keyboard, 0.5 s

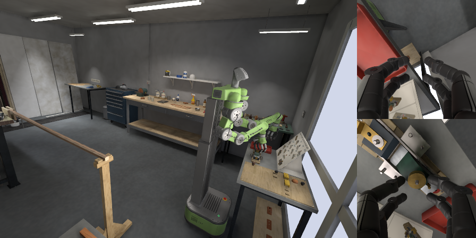R 844 703 1348, 13 99 4, -26 0 97, 38, tips 18 -27 146, 18 27 147, -18 27 146, -18 -27 147. L 1081 669 1581, 0 100 0, 89 1 46, 26, tips 18 21 146, 18 -21 147, -18 -21 147, -18 21 147. Base. Camera 766, 3 32 95, 100 -8 0

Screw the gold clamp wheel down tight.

R> a13 w11 q62 x1 L> x1
